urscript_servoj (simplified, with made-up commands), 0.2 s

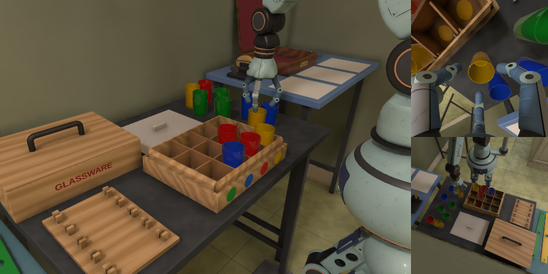R joints 22 21 122 6 30 57, 364 -153 117, 0 0 -100, 11 -99 0, 72, tips 0 -44 146, 38 22 147, -38 22 146. Torso joints 289. Base. Camera 91 768 482, 40 -79 -46, -89 -46 3
servoj([0.3851, 0.3729, 2.1308, 0.0977, 0.5266, 0.9934])
rq_move(127)
set_thumb([0.000, -0.044, 0.146])
set_index([0.038, 0.022, 0.147])
set_middle([-0.038, 0.022, 0.146])
set_torso([0.289])
set_base([0.000, 0.000, 0.0000])

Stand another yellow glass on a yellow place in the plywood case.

servoj([0.3944, 0.3846, 2.1286, 0.1011, 0.5154, 0.9900])
rq_move(126)
set_thumb([0.000, -0.043, 0.146])
set_middle([-0.039, 0.022, 0.146])
set_base([0.000, 0.000, -0.0001])
